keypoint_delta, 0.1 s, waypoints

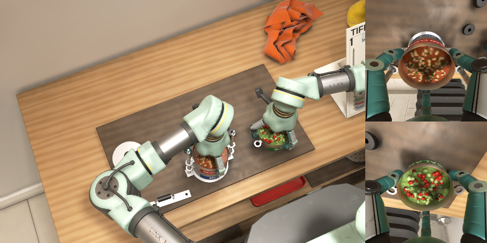R 240 1161 519, 0 100 1, 99 0 13, 94, tips 0 -57 147, 47 27 147, -48 27 146. L 48 1110 431, 0 100 0, 60 0 80, 94, tips 0 56 147, 47 -27 147, -48 -27 147. Base. Camera 1205, -2 90 43, 100 3 0

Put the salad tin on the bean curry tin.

R500500501514500502485500495t500510500i486492499m514492499 L499500500504501503497501497t500503500i502499500m498499500 B500500500
